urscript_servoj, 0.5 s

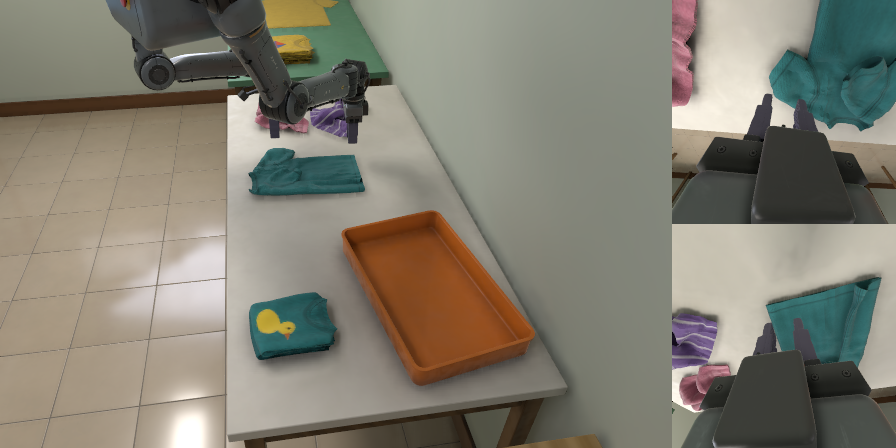R joints 20 -8 -24 63 -10 -84 64, 499 -27 93, 0 0 -100, -49 -87 0, 28. L joints -9 0 -6 99 -69 -90 45, 318 139 92, 0 0 -100, -50 -87 0, 33. Torso joints 608. Base. Camera -371 -1211 933, 44 64 -63, 83 -56 0
servoj([0.3511, -0.1388, -0.4150, 1.1003, -0.1718, -1.4724, 1.1246]) # right
rq_move(180) # right
servoj([-0.1607, 0.0087, -0.1040, 1.7323, -1.2045, -1.5746, 0.7898]) # left
rq_move(164) # left
set_torso([0.608])
set_base([0.000, 0.000, 0.0000])

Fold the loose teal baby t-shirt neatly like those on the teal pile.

servoj([0.3505, -0.1391, -0.4132, 1.1010, -0.1725, -1.4718, 1.1237]) # right
servoj([-0.1597, 0.0095, -0.1070, 1.7314, -1.2030, -1.5756, 0.7912]) # left
set_base([0.000, -0.010, 0.0440])
